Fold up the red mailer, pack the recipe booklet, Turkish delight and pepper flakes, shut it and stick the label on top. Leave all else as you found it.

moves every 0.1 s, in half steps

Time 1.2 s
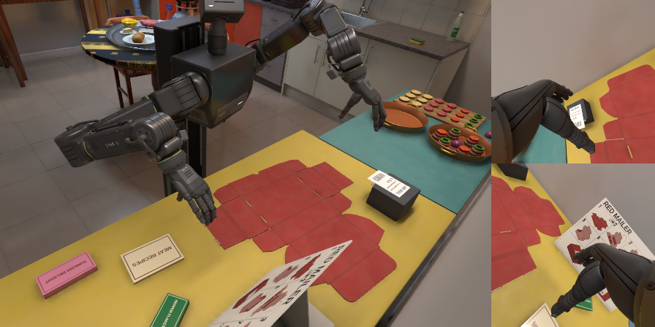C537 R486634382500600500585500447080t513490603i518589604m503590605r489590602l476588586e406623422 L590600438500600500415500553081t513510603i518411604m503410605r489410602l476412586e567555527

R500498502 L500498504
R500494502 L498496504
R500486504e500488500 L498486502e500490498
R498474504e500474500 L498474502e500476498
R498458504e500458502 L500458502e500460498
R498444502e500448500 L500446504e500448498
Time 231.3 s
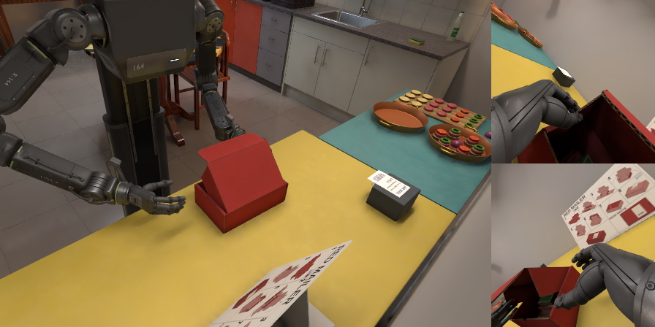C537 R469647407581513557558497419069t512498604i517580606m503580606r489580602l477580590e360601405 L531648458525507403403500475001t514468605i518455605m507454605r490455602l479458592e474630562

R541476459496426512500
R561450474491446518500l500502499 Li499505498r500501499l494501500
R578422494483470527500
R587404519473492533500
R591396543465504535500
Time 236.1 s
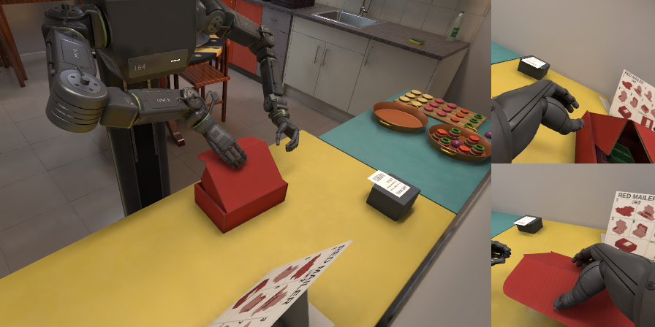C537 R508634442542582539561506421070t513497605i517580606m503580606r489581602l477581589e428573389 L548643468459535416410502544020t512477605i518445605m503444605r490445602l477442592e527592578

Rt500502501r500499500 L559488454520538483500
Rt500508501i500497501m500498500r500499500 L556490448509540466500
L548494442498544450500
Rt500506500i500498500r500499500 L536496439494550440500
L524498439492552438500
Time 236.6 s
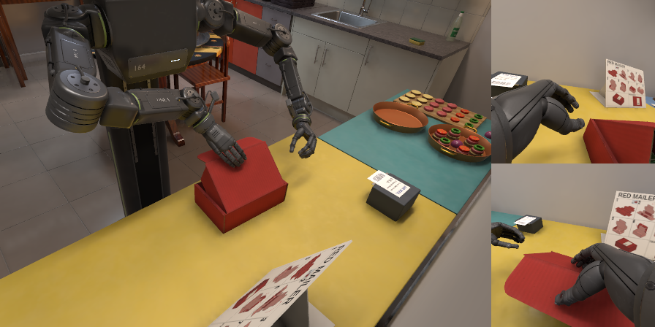C537 R507634442542582539561506421063t513503606i517577606m503579606r490582602l477582589e428573389 L558642458449550430430522568020t512477605i518445605m503444605r490445602l477442592e540587564

L518500441490552436500
Rt500503500i500499500 L512502446490552436500
L508502450488552436500
Rt499504500 L505504452488550438500
Rt499503500 L501504452488550438500
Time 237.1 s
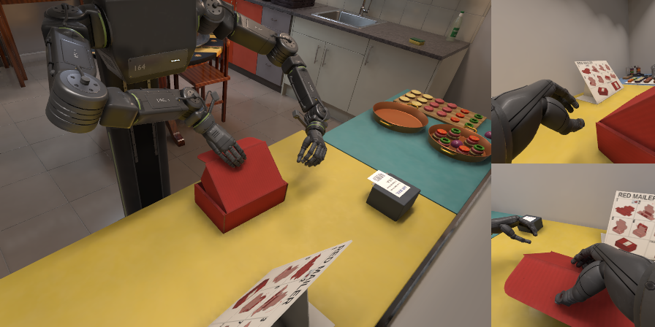C537 R507634442542582539561506421061t514504606i517577606m503579606r490582602l477582589e428573389 L561644448451567443472550582020t512477605i518445605m503444605r490445602l477442592e545591549

Rt499500500i500501500 L499506452490550438500
Rt499498500m500501500 L497508454490550436500
Rt499497500i500502500 L493510454488550436500
L491512456488550438500
Rt499498499i500502499 L487514456488550438500
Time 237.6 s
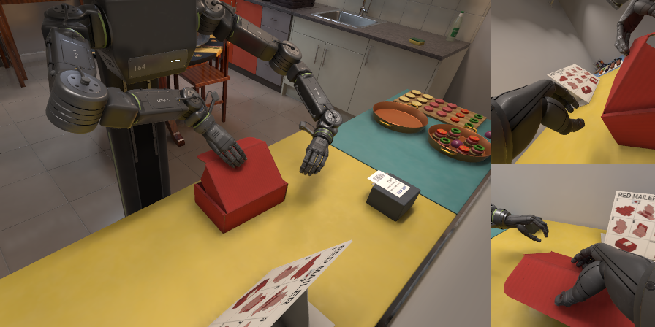C537 R507634442542582539561506421065t513502606i517579606m503579606r490582602l477582589e428573389 L561647440465580452524557578020t512477605i518445605m503444605r490445602l477442592e547593534

Rt500503500i500499500 L485516454488550438500
Rt500505500i500498500m500499500 L479522455490552436500
L473528455490552436500
L458542451490544444500
Rt499501500 L442562450493534458500
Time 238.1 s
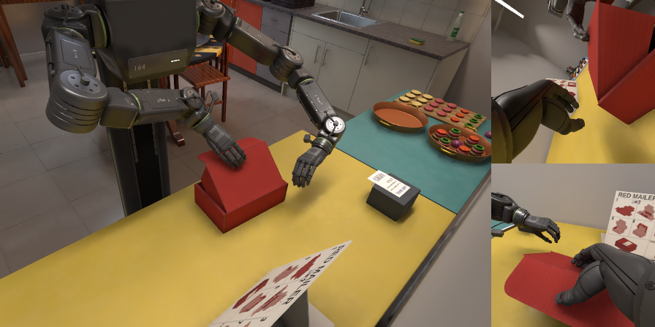C537 R507634442542582539561506421061t513504605i517577606m503579606r490582602l477582589e428573389 L558652431483587454566545561020t512477605i518445605m503444605r490445602l477442592e546594521

Rt499499500i500501500m500501500 L441564460495522472500
Rt499498500i500502500 L453548479
Rt499497500 L468528499
L480514511
Rt499498500i500501500 L482510517
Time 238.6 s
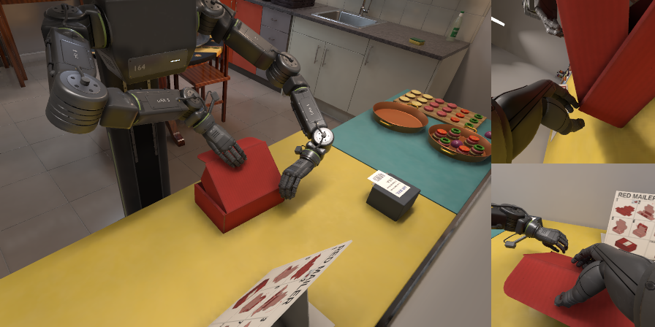C537 R507634442542582539561506421065t513501605i517579606m503580606r490582602l477582589e428573389 L549661427489588454576538553020t512477605i518445605m503444605r490445602l477442592e544597517

Rt500501500 L486508516
Rt500506500i500497500m500499500 L486506512
Ri500497500
L494500504
hold
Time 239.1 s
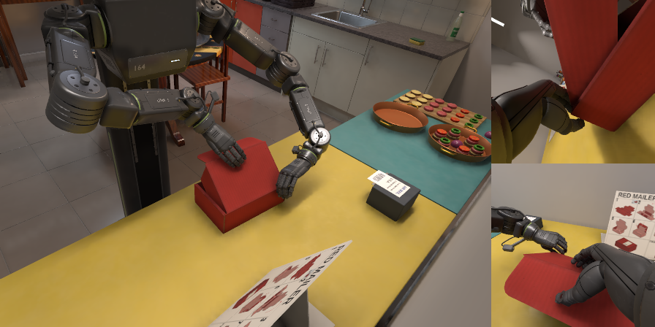C537 R507634442542582539561506421060t513505605i517577606m503579606r490582602l477582589e428573389 L548662429489588454576538553020t512477605i518445605m503444605r490445602l477442592e544598519

Rt499502500
Rt499499500i500501500
Rt499497500i500502500m500501500
R496504498494500494500
R496510492484500486500t499497500i500502500
R498518488477500483500t499498500
R502524486477500481500t499498499
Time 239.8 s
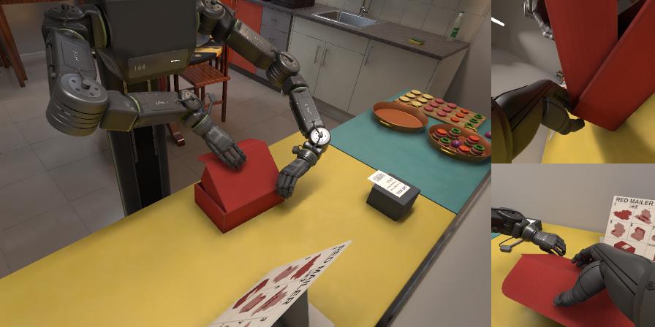C537 R507635441546582534561498421066t514500605i517579606m503580606r490581602l477582589e428576389 L548662429489588454576538553020t512477605i518445605m503444605r490445602l477442592e544598519

R508528484482500485500t498497499i500502499m500501499l501498501
R511530482486500488500e504522508
R513532480t496499500m500501500
R515532478t495501500
R513534478t494503500
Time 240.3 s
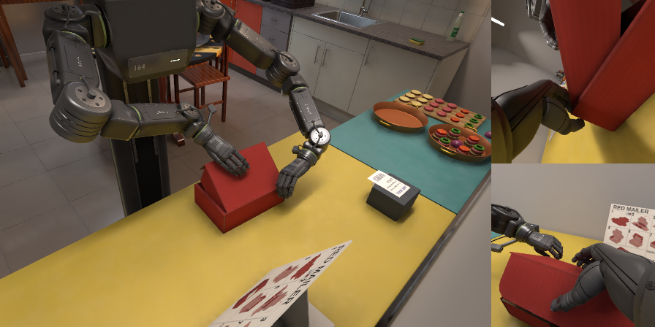C537 R510641437552581527561487422075t516493604i518581605m503581605r490581602l478580590e428580391 L548662429489588454576538553020t512477605i518445605m503444605r490445602l477442592e544598519

R513534480
R509528482500500500500t493507501
Rt493508501
hold
R502504496t494509501
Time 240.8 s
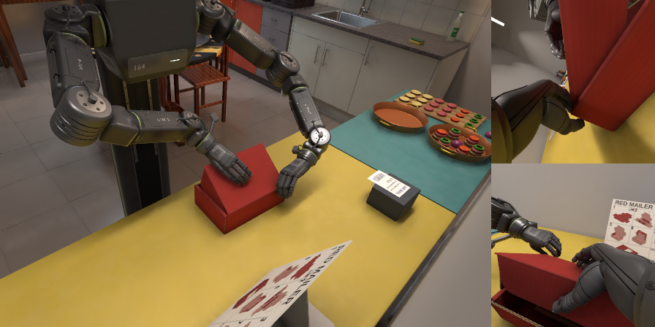C537 R512645435552581527561488422075t513493604i518581605m503581605r490581602l478580590e428583391 L548662429489588454576538553020t512477605i517445605m503444605r490445602l477442592e544598519

Rt495510501
Rt495511501r499500500
Rt496511501
R500502498
Rt497510501
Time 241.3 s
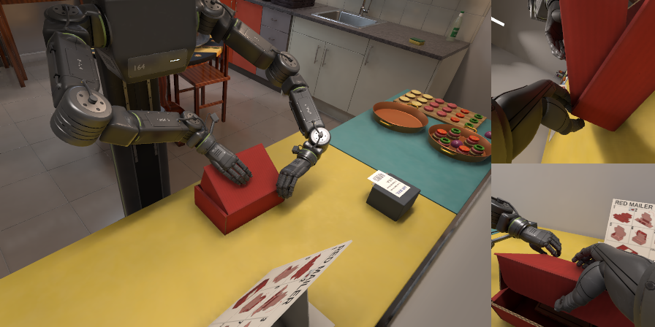C537 R512645435552581527561487422072t511497604i518581605m503581605r490582602l478580590e428583391 L548662429489588454576538553020t512477605i517445605m503444605r490445602l477442592e544598519

Rt498510502
R498506500496500498500r499499501
R494516502490496492500r499498501e490530506
R488528508484494486500t499508501l499500500e480552511
R480534517486494486500 Li501499500
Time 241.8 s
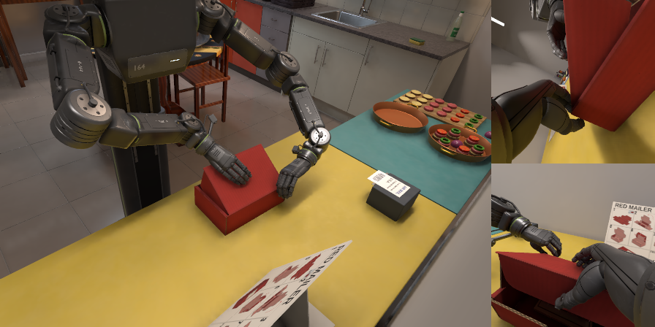C537 R511647435554581524562482424069t511499605i518581605m503581605r489583602l478580589e427586392 L548662429489588454576538553020t512477605i517445605m503444605r490445602l477442592e544598519

R479530521494498492500t499507500r500496500l499500500
R484514514510498508500t499507500l499501500
R492498508525500519500t500506500m500498500r499492501l499499501
R496488502535500529500m500496500e504454484
R498490500541500533500t502505501m500495500r498489502l498497501e508446484
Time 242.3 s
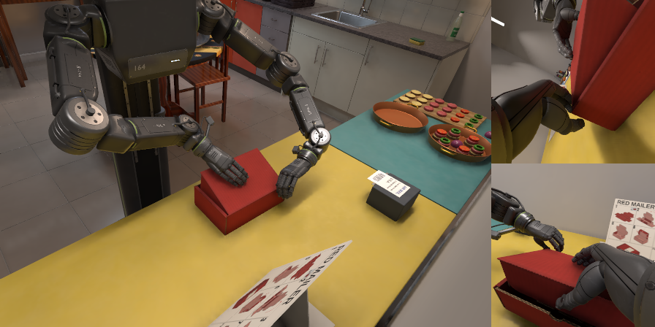C537 R509649437552581527563485424071t510499604i518581605m504585605r491588601l477584588e425588392 L548662429489588454576538553020t512477605i518445605m503444605r490445602l477442592e544598519

R500498500543500535500m500494500r498488502
R500508500541500533500t503506501m499493500r497487502
R500522500535502527500m499492500r497486503
R500532502525502519500t504510501r497485503
R500526504516500512500t503506501m499498500r497484502
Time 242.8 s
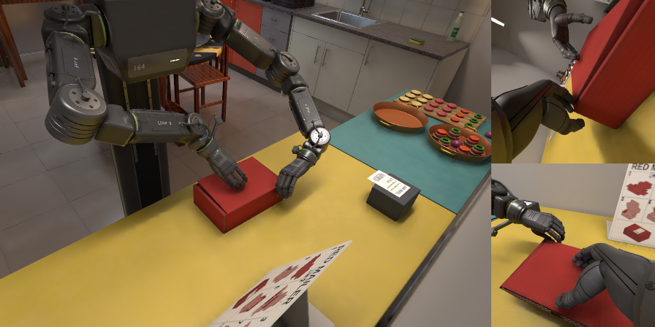C537 R509650437535581547563516424065t513502605i518581605m503578605r490580602l476579590e426581390 L548662429489588454576538553020t512477605i518444605m503444605r490445602l477442592e544598519

R498514504t500497500m500502501r497489501l500503499 Li499500500
Rt499494499m500503500r497492501
Rm500503500r496493501
Rr496494501
Rt500499500r496495501
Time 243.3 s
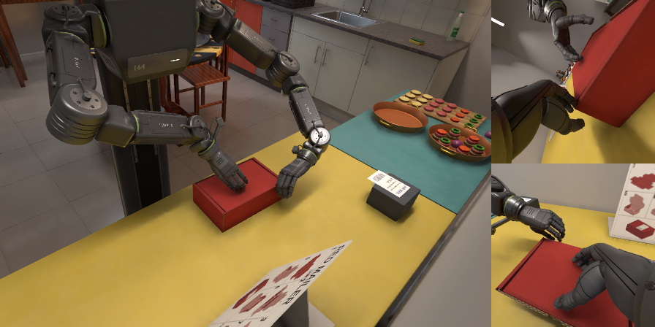C537 R509651437534581548563518425070t513498604i518581605m503581605r491577602l476581589e426581390 L548662429489588454576538553020t512477605i517444605m503444605r490445602l477442592e544598519

R498500500500500500500
Rr495496501
Rr495497501
Rr496500501
Rr497501501
R496494502t500506500i500493500m500494500r500494500l501495502 L502486498t500503500i500497500m500497500r499496500l500497500
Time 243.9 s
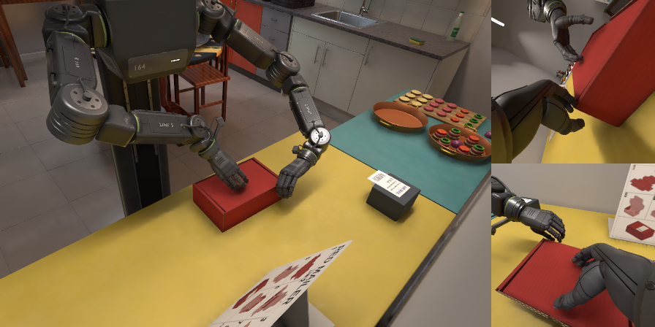C537 R510651437534581548563518425070t513498604i518581605m503581605r489575603l476581589e426581390 L548662430489588454576538553020t512477605i517444605m503444605r490445602l477442592e544598519

R496480500t500512500i500488500m500488500r501489499l501490503 L510462496
R496460490498492500500t500512500i500487500m500488500r501490499l500489502 L520434497
R493438472488478498500t500512500i500487500m500488500r501496499l500489501e485430478 L528410505
R487434456478460495500t500509500i500495500m500495500r500497500l500496500e479412477 L535408517498488506500
R484442444470446493500t500504500i500495500m500495500r500497500l500496500 L541420531494468516500
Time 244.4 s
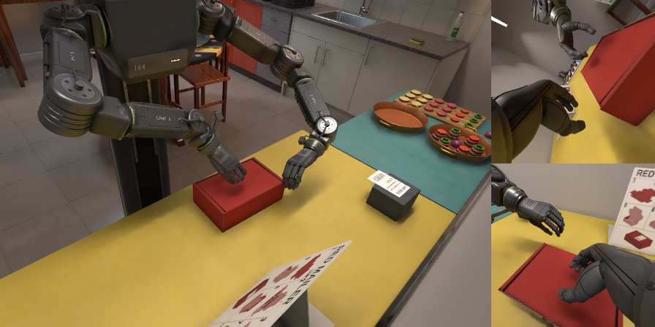C537 R509645434531582547568516428042t513511605i517565605m503567605r490566602l477568592e425573387 L552652429489588454576538553026t512480605i517441605m503441605r489441602l477439592e547592522

R482456439464436493500t500503500m500497500l500497500 L547440541493450526500
R482468435462432493500m500499500 L552458548491438532500
R480476433462430493500t500508499i500495500m500498500 L556470552491432536500
R480480433460430493500t500501500i500499500m500499500 L558478556489430536500
R478484433460430493500i500501500 L560482556489430536500
